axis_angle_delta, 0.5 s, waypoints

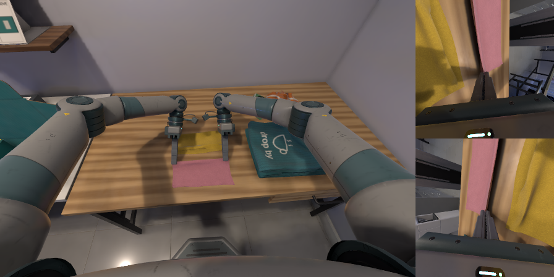R 523 -106 824, -67 -2 -75, 75 3 -67, 3. L 515 130 827, -67 11 -74, -74 -4 67, 3. Base. Head -3 52. Camera 132 -4 1481, 61 -3 -79, -5 -100 0

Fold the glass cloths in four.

right position: 0.5 0.0 0.2; rotation: -0.26 -0.96 0.06 0.7; gripper: 1.7
left position: 0.5 0.1 0.1; rotation: -0.08 -0.99 -0.15 0.5; gripper: 1.9
base: 0.0 0.0 0.1
